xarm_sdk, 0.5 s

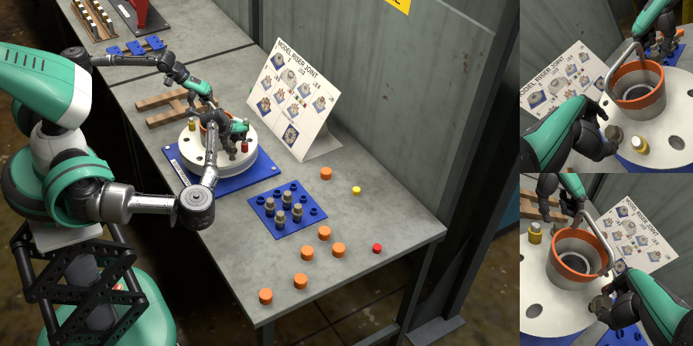R 554 -37 986, 1 -1 -100, 86 51 0, 11, tips 16 28 124, 16 64 125, 7 45 62, -10 43 56, -22 42 51. L 552 184 982, 0 -14 -99, -87 49 -7, 25, tips 15 -19 124, 15 -75 125, 7 -43 74, -10 -40 66, -22 -39 60. Base. Camera -23 -1310 2220, 34 63 -70, 88 -48 -1
right.set_servo_cartesian([554.1, -37.3, 986.1, 179.9, 0.7, 121.0])
right.set_gripper_position(101)
right.move_thumb(16.1, 28.2, 124.2)
right.move_index(16.1, 63.6, 125.4)
right.move_middle(6.7, 45.4, 62.4)
right.move_ring(-9.9, 43.0, 56.0)
right.move_little(-21.8, 41.7, 50.7)
left.set_servo_cartesian([552.3, 183.8, 981.6, -176.1, -6.8, -120.0])
left.set_gripper_position(223)
left.move_thumb(15.0, -18.9, 124.4)
left.move_index(15.3, -75.0, 125.5)
left.move_middle(6.5, -43.2, 74.1)
left.move_ring(-9.9, -40.1, 65.8)
left.move_little(-21.5, -39.1, 59.6)
base.move(0.0, 0.0, 0.0)

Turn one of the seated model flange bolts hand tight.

right.set_servo_cartesian([554.1, -36.4, 975.7, 179.8, 0.8, 121.0])
right.set_gripper_position(0)
right.move_thumb(18.1, 45.2, 119.2)
right.move_index(18.3, 46.6, 119.6)
right.move_middle(6.7, 45.5, 62.3)
right.move_ring(-10.1, 42.9, 55.9)
right.move_little(-21.4, 41.7, 50.6)
left.set_servo_cartesian([551.9, 183.6, 968.4, -176.1, -6.7, -120.0])
left.set_gripper_position(224)
left.move_thumb(15.1, -18.7, 124.4)
left.move_index(15.3, -75.1, 125.5)
left.move_middle(6.5, -43.1, 73.7)
left.move_ring(-9.9, -40.1, 65.9)
left.move_little(-21.4, -39.1, 59.3)
base.move(0.2, 0.1, 0.0)
